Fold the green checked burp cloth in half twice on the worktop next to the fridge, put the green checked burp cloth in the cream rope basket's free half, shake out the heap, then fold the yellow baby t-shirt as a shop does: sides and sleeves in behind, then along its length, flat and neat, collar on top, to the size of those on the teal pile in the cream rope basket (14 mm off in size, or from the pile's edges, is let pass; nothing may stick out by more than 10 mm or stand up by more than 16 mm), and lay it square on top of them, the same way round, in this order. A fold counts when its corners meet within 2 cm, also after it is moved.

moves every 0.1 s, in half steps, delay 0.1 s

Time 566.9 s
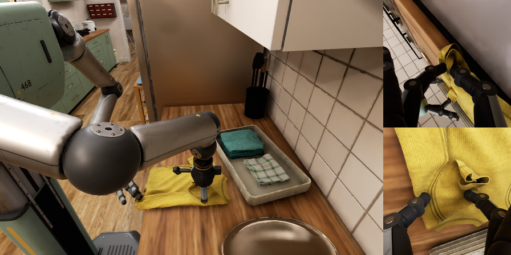C533 R504646368500599514498486599051t500465645i523603629m500533647r477603629e468544302 L448646367567547442502577564000t500510646i523413641m500493648r477413641e398591481

R496502504t500494500m500503500
R499500506498500498500t500491500m500505500
R498500504t500493500m500503500
R496500504498500500500t500491500m500506500
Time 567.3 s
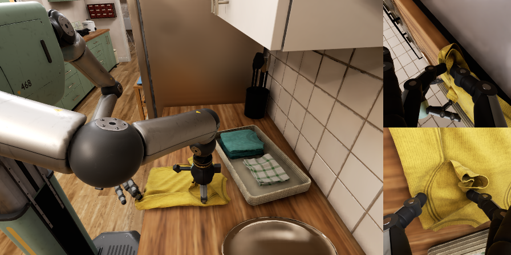C533 R504646370500599512498488599062t500459645i523603629m500537647r477603629e468544304 L448646367567547442502577564000t500510646i523413641m500493648r477413641e398591481

R496500504m500503500
R497500506498500500500t500491500m500506500
R498500504498500500500t500494500m500503500
R498500504498500500500t500492499m500506500
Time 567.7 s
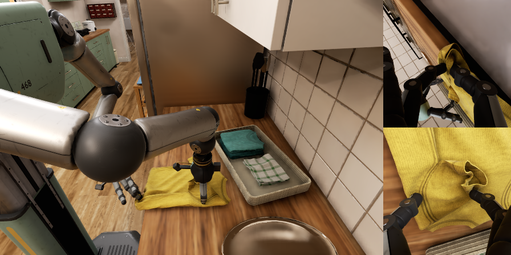C533 R504646371500600510498490600073t500452645i523603629m500542647r477603629e469544307 L448646367567547442502577564000t500510646i523413641m500493648r477413641e398591481

R498500504498500498500
R499500506498500498500t500492499m500506500
R497500506498500500500t500495500m500503500
R496500504498500500500t500493500m500505500
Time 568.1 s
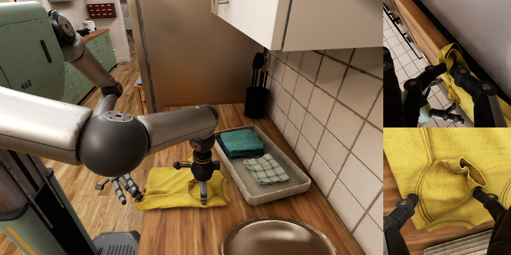C533 R504646372500600508498492600085t500445644i523603629m500548647r477603629e469544309 L448646367567547442502577564000t500510646i523413641m500493648r477413641e398591481

R498500504498500500500t500497500m500503500
R498500504498500500500t500495500m500505500
R496500504498500500500t500499500m500502500
R498500504498500498500t500496500m500505500
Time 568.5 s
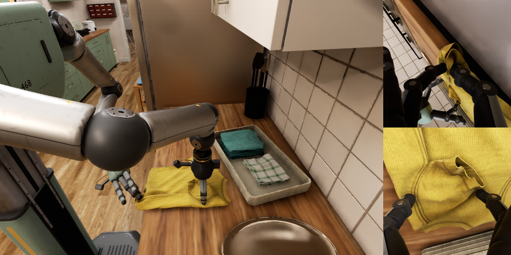C533 R504646374500600506499494600094t500441644i523603629m500552647r477603629e469544312 L448646367567547442502577564000t500510646i523413641m500493648r477413641e398591481

R498502504498500498500t500499501m500503500
R499500506498500500500t500496500m500506500
R496500504498500500500t500496500m500505500
Rt500496500
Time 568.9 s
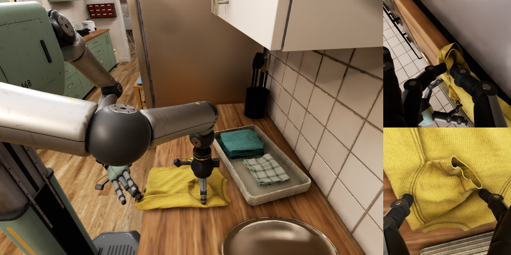C533 R504646375500600504498496600102t500438644i523603629m500557647r477603629e469544315 L448646367567547442502577564000t500510646i523413641m500493648r477413641e398591481

hold
Rt500499500
hold
Rt500501500
hold
R498498498
R498496500t500501501
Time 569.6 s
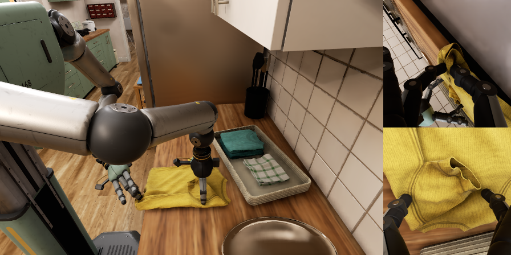C533 R504646375500600503498497600106t500436644i523603629m500559647r477603629e469544316 L448646367567547442502577564000t500510646i523413641m500493648r477413641e398591481

R498492500t500502501
R498486500
R498480498t500504501m500498500
R498476496t500507500m500494500
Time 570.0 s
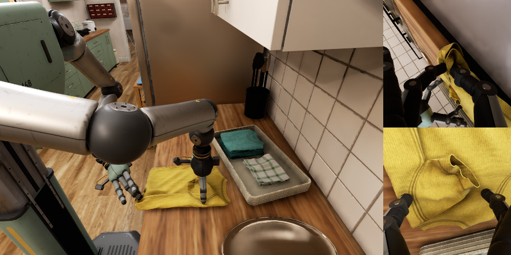C533 R504645375500600504499496600105t500437645i523603629m500559647r477603629e469543315 L448646367567547442502577564000t500510646i523413641m500493648r477413641e398591481

R498476496t500510500m500491500
R498478498t500510500m500489500
R498482498500498500500t500508500m500489500
R498488496t500506500m500489500
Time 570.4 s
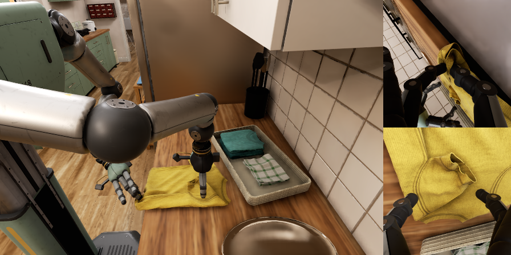C533 R504640375500600504498496600086t500447645i523603629m500550647r477603629e470541313 L448646367567547442502577564000t500510646i523413641m500493648r477413641e398591481

R498494496500494500500t500506500m500489500
R497498494500490500500t500507500m500488500
R497498494500490500500t500508500m500488500
R495498492500490500500t500509500m500488500
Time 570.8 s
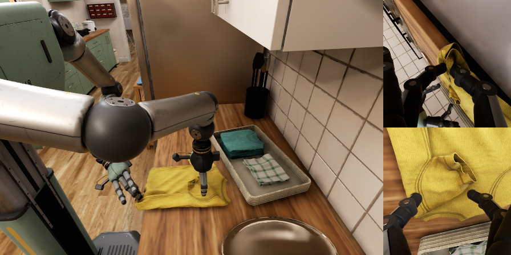C533 R504639374500600504493496600066t500453645i523603629m500536647r477603629e470540313 L448646367567547442502577564000t500510646i523413641m500493648r477413641e398591481

R495498490500488500500t500509500m500488500
R495500490500488500500t500509500m500488500
R495500490498488500500t500510500m500494500
R495500489498488500500t500511500m500495500
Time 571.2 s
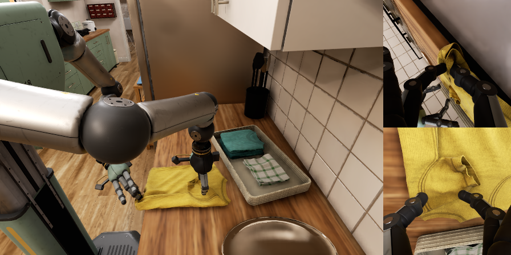C533 R504639372499600503484497599043t500462646i523603629m500523647r477603629e470539311 L448646367567547442502577564000t500510646i523413641m500493648r477413641e398591481

R495498489500490498500t500512499
R495498489500490498500t500512499
R495498489500488500500t500503499m500495499r500499501
R495498489500488500500t500501500m500499500r500500501
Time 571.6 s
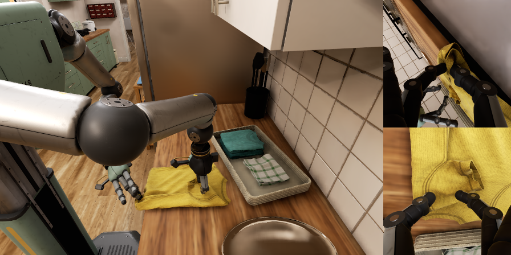C533 R503639370500600502476498597028t500474645i523603629m500520647r477603629e470539310 L448646367567547442502577564000t500510646i523413641m500493648r477413641e398591481

R495500490500488500500t500503500
R495500492500488500500t500501500m500499500
R495498492500490500500t500505499i500498501m500494498r500499501
R495498490500490500500t500502500i500499500m500501500r500501499
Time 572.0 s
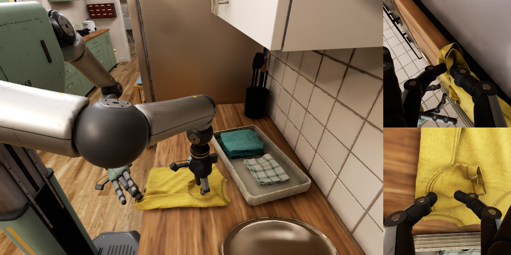C533 R502639368499600502468497595025t500476645i523603629m500518647r477602630e470538308 L448646367567547442502577564000t500510646i523413641m500493648r477413641e398591481

R495500492500488500500t500503500i500500499
R497500494500488500500
R498500496498490500500i500501500
R498500498i500500501
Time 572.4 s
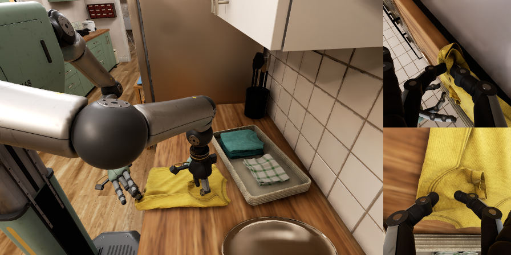C533 R502640367499600502460498592022t500479645i523602629m500518647r477601630e470538307 L448646367567547442502577564000t500510646i523413641m500493648r477413641e398591481

R498504500500496498500i500500501
R498508498
R498510498
R498510498i500501499
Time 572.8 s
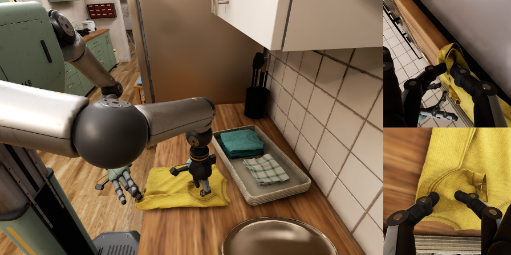C533 R502641367499600502457498590022t500479645i523602630m500519647r477601630e470538308 L448646367567547442502577564000t500510646i523413641m500493648r477413641e398591481

R498510500
R498510500
R496508498
R496504498
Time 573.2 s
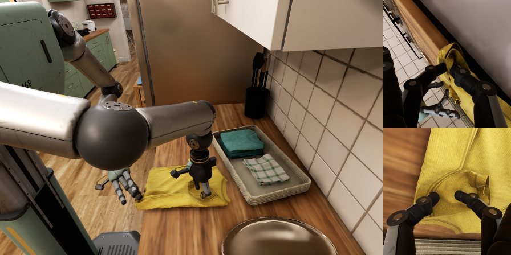C533 R502644367499600502458498591022t500479645i523601630m500519647r477601630e470539308 L448646367567547442502577564000t500510646i523413641m500493648r477413641e398591481

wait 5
R498498500
hold
hold
R498500500
R498504500
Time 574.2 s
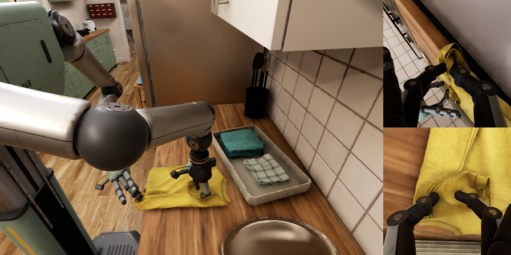C533 R502644367499600502457498590022t500479645i523601630m500519647r477601630e470540308 L448646367567547442502577564000t500510646i523413641m500493648r477413641e398591481

R498510498
R498512498
R498510500
R498504500
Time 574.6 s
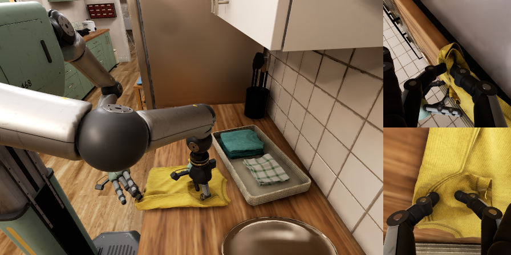C533 R502646367499600502457498590022t500479645i523601630m500519647r477601630e470541309 L448646367567547442502577564000t500510646i523413641m500493648r477413641e398591481

R498502498
hold
R498500498
hold
Rt500499501m500502500
R496500500t500497501m500504500
R496500504t500498501m500503500
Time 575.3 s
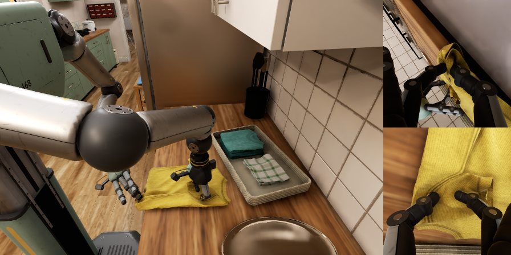C533 R502647367499600501457498590022t500479645i523601630m500519647r477601630e469541309 L448646367567547442502577564000t500510646i523413641m500493648r477413641e398591481

R494500505t500494500m500507500
R494500505t500496500m500504500
R494500505t500493500m500507500
R494500505t500495500
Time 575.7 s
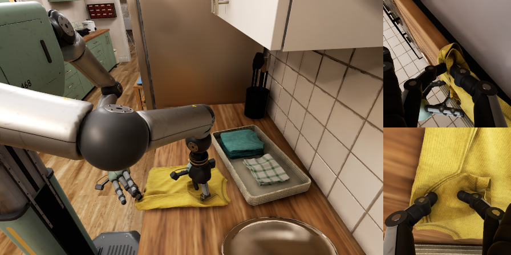C533 R501647368500600501457499590031t500476645i523601630m500524646r477601630e470541310 L448646367567547442502577564000t500510646i523413641m500493648r477413641e398591481

R494500505t500492500m500507500
R494500505
R494500505t500491500m500508500
R494500505
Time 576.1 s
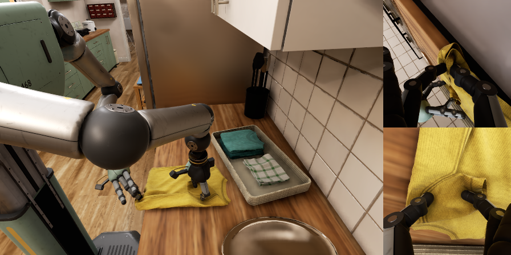C533 R501647370499600501457498590043t500470645i523601630m500530646r477601630e470542311 L448646367567547442502577564000t500510646i523413641m500493648r477413641e398591481

R494500505t500490500m500507500
R496500504t500491500m500506500
R496500504498500500500t500489499m500506500
R496500504
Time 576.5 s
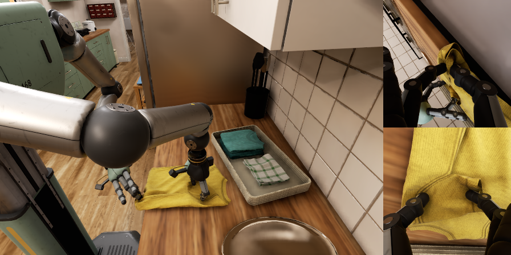C533 R500647371500600501457499590057t500462645i523601630m500536646r477601630e470542312 L448646367567547442502577564000t500510646i523413641m500493648r477413641e398591481

R496500502t500489499m500507500
R494500503t500492500
R494498505t500491500m500509500
R494500505m500508500
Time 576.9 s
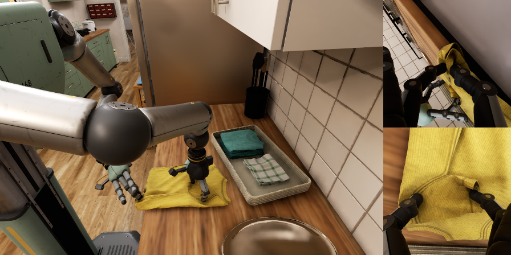C533 R500647372499600500457499590072t500453644i523601630m500541646r477601630e470542313 L448646367567547442502577564000t500510646i523413641m500493648r477413641e398591481

R494500505t500493500m500510500
R494500505
R494500505t500494500
R494500505m500500501
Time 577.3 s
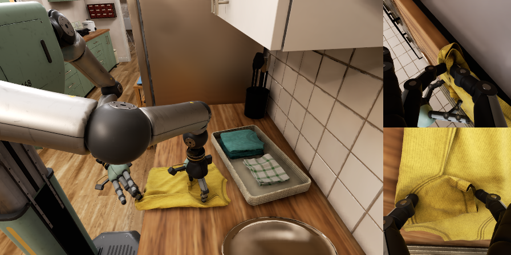C533 R499647373499600500457499590088t500446644i523601630m500551646r477601630e470542314 L448646367567547442502577564000t500510646i523413641m500493648r477413641e398591481

R494500505t500495500m500500501
R496500504
Rt500499501
Rt500501501
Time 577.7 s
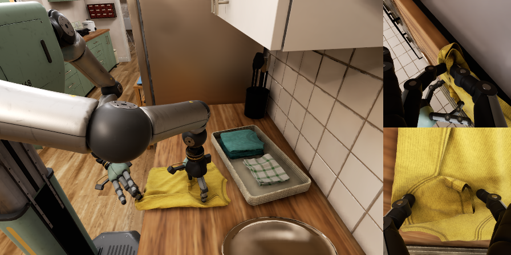C533 R498647375499600500457500590094t500441644i523601630m500552647r477601630e469543315 L448646367567547442502577564000t500510646i523413641m500493648r477413641e398591481

Rt500506501i500501499m500497500r500501499
Rt500511501i500499501m500492500r500499501
R498500500500500500500t500514501i500495504m500487500r500496504
Rt500513501i500493506m500488500r500493506
Rt500509500i500493506m500493499r500492506
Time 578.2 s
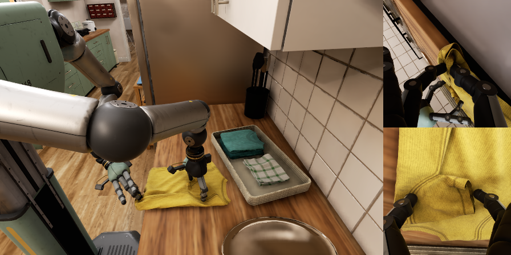C533 R499647375500600500458500591082t500446645i523600632m500546647r477600632e470542316 L448646367567547442502577564000t500510646i523413641m500493648r477413641e398591481

Rt500507500i500494505
R496502498t500507499i500497502
Rr500497502
Rt500505500i500502498r500498501
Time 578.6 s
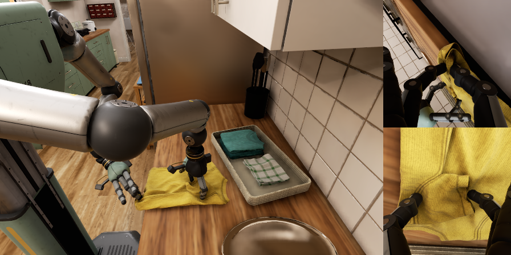C533 R499647375500600500458500591068t500453645i523592638m500539646r477592638e470542316 L448646367567547442502577564000t500510646i523413641m500493648r477413641e398591481

Rt500505500i500506496m500499500r500500499
Ri500508494r500502498
Ri500508494r500504497
Ri500506495r500505497
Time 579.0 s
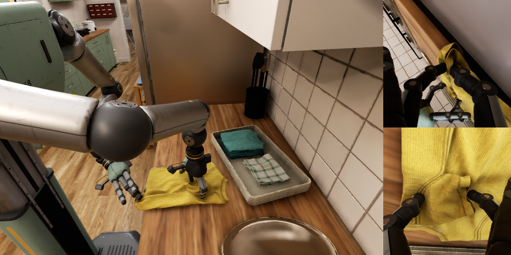C533 R499647375500600500458500591065t500457645i523592638m500539646r477591638e470542316 L448646367567547442502577564000t500510646i523413641m500493648r477413641e398591481

Ri500505496r500505497
Rt500501500m500501500
R496500500t500496501i500504497m500506501r500504497
Rt500489501i500504496m500513501r500505496
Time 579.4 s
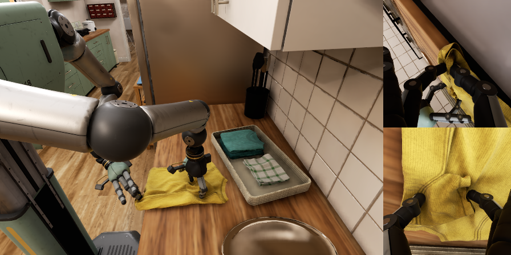C533 R499647375500600500458500591064t500458645i523597634m500539646r477597634e470542316 L448646367567547442502577564000t500510646i523413641m500493648r477413641e398591481

Rt500486500i500504496m500515500r500505495
Rt500486499
Rt500488499i500502498
Rt500491499r500504496
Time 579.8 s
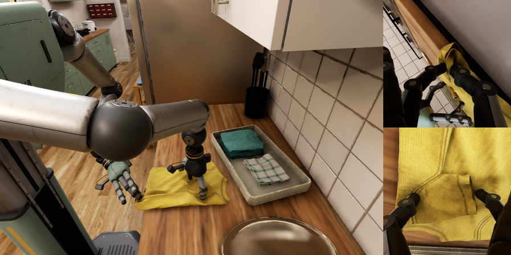C533 R498647375500600500457500590088t500447645i523598633m500552647r477600631e470542316 L448646367567547442502577564000t500510646i523413641m500493648r477413641e398591481

Rr500504496
Ri500502498r500504496
Rt500498500
Rt500499500
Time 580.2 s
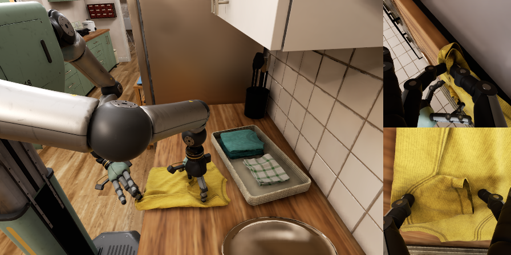C533 R498647375500600500457500591097t500440644i523596635m500554647r477599633e469543316 L448646367567547442502577564000t500510646i523413641m500493648r477413641e398591481

Rt500501500
R498500500i500505496r500504496
Rt500502500
hold
Rt500503500i500504496
Rt500503501i500503497r500504496
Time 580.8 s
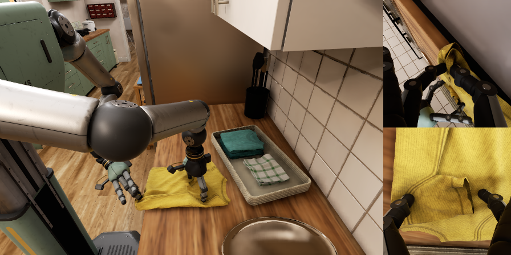C533 R498647375500600500458500591097t500440644i523599632m500554647r477598633e469543316 L448646367567547442502577564000t500510646i523413641m500493648r477413641e398591481

R496498502t500503501i500503497
R496496502t500504501 Lt500491496i500497498m500514494r500497498
R498494500 Lt500497497i500492494m500505496r500492494
R498488498r500504496 L498500498t500505499i500486489m500495498r500486489
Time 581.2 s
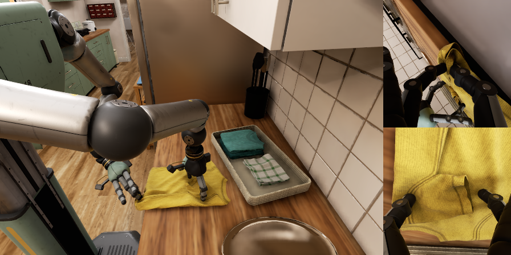C533 R498647376500600500457500590095t500443645i523599632m500554647r477598633e469542316 L448646367567547442502577564000t500510646i523413641m500493648r477413641e398591481

R498482498 Lt500508499m500490498
R498474498t500501500 L498500498t500509499m500489499
R498468498t500499500 Lt500506500m500492500
R498464500r500504496 L498500500t500503500i500494495m500497500r500494495
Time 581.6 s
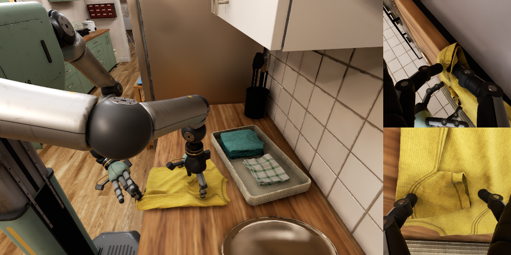C533 R498643376499600500457500591093t500444645i523599632m500554647r477598633e470541315 L448646367567547442502577564015t500517645i523404635m500484646r477404635e398591481

R498464502 L498502500i500494495r500494495
R499466506 L496502500i500494494r500494494
R499468508e507466511 L494498501i500497497r500497497
R497472510r500504496e508462515 L490498503i500498498r500498498
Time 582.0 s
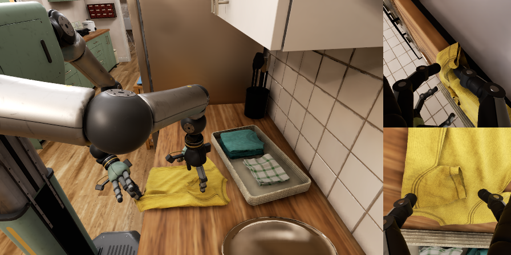C533 R498635377499600500458499591094t500444645i523599632m500554647r477597634e471537314 L447647367567547442502577564018t500519645i523399631m500483646r477399631e398591481

R497478510i500504496 L487498507i500496497r500496497
R497486508 L485498508
L483498510i500498498r500498498
L483496510
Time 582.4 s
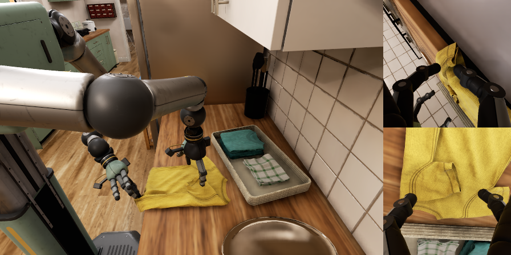C533 R498632379500600500458500591094t500444645i523599632m500554647r477597634e472532316 L445646369567547442502577564018t500519645i523397629m500483646r477397629e397591482

Rr500504497 L483496510
L483496508
L483498510
Rr500504496 L485498508
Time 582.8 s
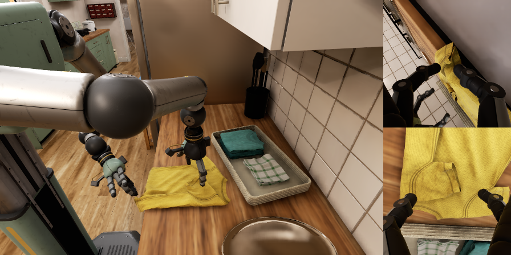C533 R498632379499600500458499591094t500444645i523599632m500554647r477599633e472532317 L441646371567547442502577564018t500519645i523397629m500483646r477397629e394590484

L487498505
Rr500504497 L489498505
L490498505
L492498503
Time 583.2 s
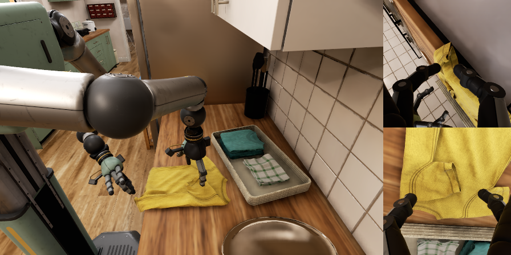C533 R498632379499600500458500591094t500444645i523599632m500554647r477600631e472532317 L439646373567547442502577564018t500519645i523397629m500483646r477397629e393589485

Rr500501499
hold
hold
R498498502500502498500t500503500i500503497m500497500 L498500500t500503500m500497500
R499498506t500507500m500493500 L496500504498498502500t500507500m500493500
